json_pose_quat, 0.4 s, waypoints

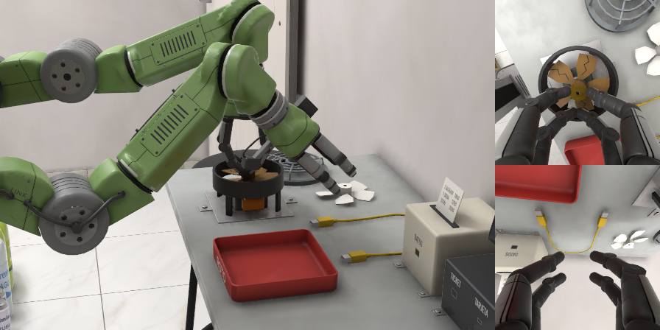R 685 -151 122, 69 6 -73, -8 100 0, 36, tips 18 -26 147, 18 26 146, -18 26 146, -18 -26 147. L 588 12 87, 0 0 -100, 93 -38 0, 19, tips 18 18 146, 18 -16 146, -18 -6 146, -18 4 146. Base. Camera 211 -1291 609, 26 90 -36, 96 -28 0
{"right": {"position": [0.685, -0.151, 0.122], "rotation": [0.370, -0.037, 0.928, 0.016], "gripper": 0.036, "thumb": [0.018, -0.026, 0.147], "index": [0.018, 0.026, 0.146], "middle": [-0.018, 0.026, 0.146], "ring": [-0.018, -0.026, 0.147]}, "left": {"position": [0.588, 0.012, 0.087], "rotation": [0.001, -0.830, -0.558, 0.000], "gripper": 0.019, "thumb": [0.018, 0.018, 0.146], "index": [0.018, -0.016, 0.146], "middle": [-0.018, -0.006, 0.146], "ring": [-0.018, 0.004, 0.146]}, "base": [0.000, 0.000, 0.000]}

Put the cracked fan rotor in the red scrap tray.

{"right": {"gripper": 0.037, "index": [0.018, 0.027, 0.147], "middle": [-0.018, 0.027, 0.147]}, "left": {"position": [0.605, 0.014, 0.087], "rotation": [-0.001, -0.483, -0.876, -0.001], "gripper": 0.004, "thumb": [0.018, 0.005, 0.141], "index": [0.018, 0.005, 0.137], "middle": [-0.018, 0.017, 0.134], "ring": [-0.018, -0.019, 0.133]}}
